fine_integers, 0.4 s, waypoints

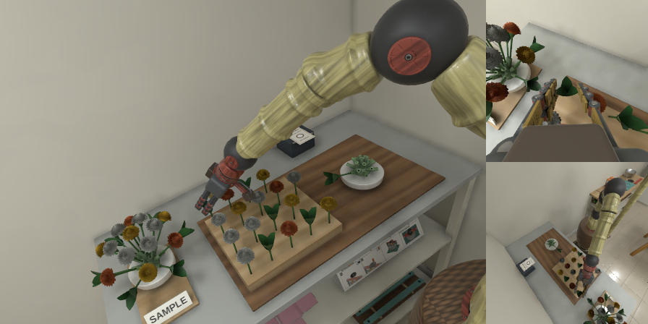R 549 539 141, 43 45 -78, 73 -69 0, 45. Base. Camera -161 455 761, 81 -5 -59, -21 -96 -20
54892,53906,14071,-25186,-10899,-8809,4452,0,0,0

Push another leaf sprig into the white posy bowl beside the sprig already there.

55310,51979,26510,-25309,-10977,-8622,2972,14,-10,0
